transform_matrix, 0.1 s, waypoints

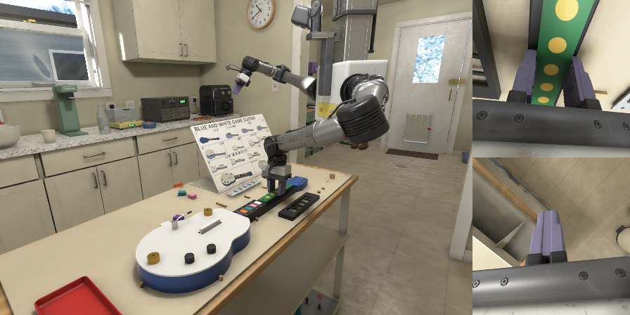R 479 -361 398, 52 2 -85, 10 -99 4, 0. L 393 281 50, 0 0 -100, 70 -72 0, 33. Base. Camera 617 1169 436, -8 -96 -27, -100 9 -3
right matrix: 0.848 0.100 0.520 0.479 0.107 -0.994 0.017 -0.361 0.519 0.042 -0.854 0.398; gripper: 0.000
left matrix: 0.715 0.699 0.001 0.393 0.699 -0.715 0.002 0.281 0.002 -0.001 -1.000 0.050; gripper: 0.033
base: 0.000 0.000 0.000

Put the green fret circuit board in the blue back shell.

right matrix: 0.848 0.100 0.521 0.479 0.107 -0.994 0.017 -0.361 0.519 0.042 -0.854 0.398
left matrix: 0.715 0.699 0.002 0.393 0.699 -0.715 0.003 0.282 0.004 0.000 -1.000 0.045; gripper: 0.028
